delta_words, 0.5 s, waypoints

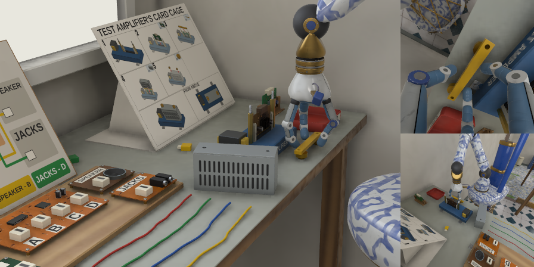R 223 475 1366, 1 100 0, -89 0 46, 48, tips 0 -28 146, 29 17 147, -29 17 147. Camera 503, -1 32 95, 100 2 0

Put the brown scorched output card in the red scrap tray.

R left 8 up 96 away 2 tipaway 0 close 1t500500500i500500500m501500500
